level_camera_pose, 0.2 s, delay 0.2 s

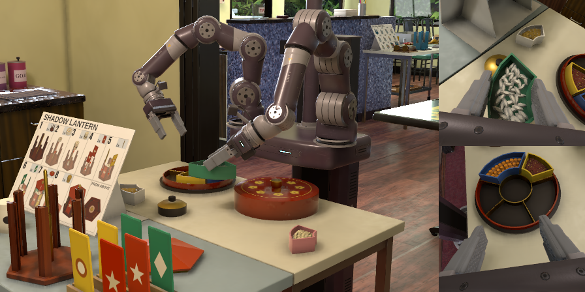R -152 443 2079, 47 72 -51, -73 -1 -68, 75. L -18 440 1691, -80 58 14, 18 1 98, 57. Base. Camera 583, 0 23 97, 100 0 0
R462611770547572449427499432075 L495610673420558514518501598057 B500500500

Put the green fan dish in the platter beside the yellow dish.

L484610697434558548559500581049
